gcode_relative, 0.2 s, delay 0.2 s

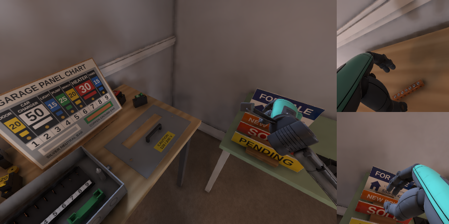R 470 -361 183, 53 -17 -83, 57 -66 50, 20, tips 15 29 124, 24 64 125, 6 65 126, -10 40 66, -21 39 60. L 185 669 77, 0 6 -100, -18 -98 -6, 73, tips 15 -4 125, 24 -91 125, 6 -94 125, -10 -40 66, -21 -39 60. Base. Camera 129 -5 533, 73 -5 -68, -6 -100 1

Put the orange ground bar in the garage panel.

T1 G91 G1 X0.0 Y0.0 Z0.0 A0.0 B0.0 C0.0 S20.1
T2 G91 G1 X0.0 Y0.2 Z-3.1 A0.0 B0.0 C0.0 S37.8
T2 M100 (thumb) 0.0 -4.9 -0.1
T2 M100 (index) 0.0 6.6 0.1
T2 M100 (middle) 0.0 7.8 0.0
